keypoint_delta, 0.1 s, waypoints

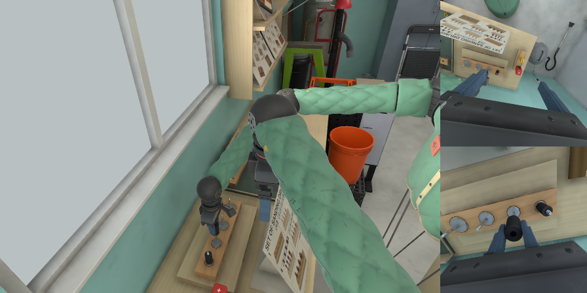R -79 886 681, 1 100 -1, -32 0 -95, 31. L 80 475 447, 0 100 0, -26 0 -97, 110. Base. Camera 1058, -4 59 81, 100 6 0

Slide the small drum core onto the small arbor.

R501511500496500493502501510 L500500500499500500499500500 B500500500
